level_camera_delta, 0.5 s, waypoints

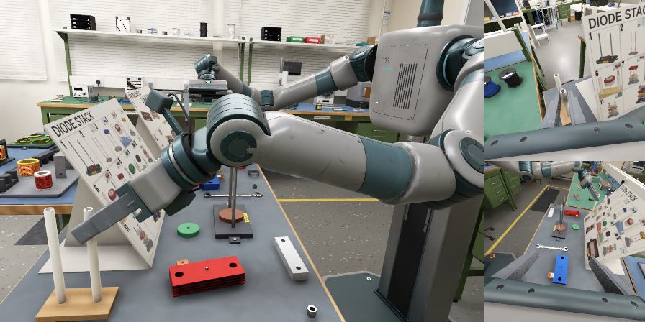R -94 170 994, 13 63 -76, -99 0 -16, 128. L -207 230 402, -79 60 11, 14 0 99, 18. Camera 365, 1 29 96, 100 -5 0

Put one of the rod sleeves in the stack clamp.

R500500500 L500482500500500500482
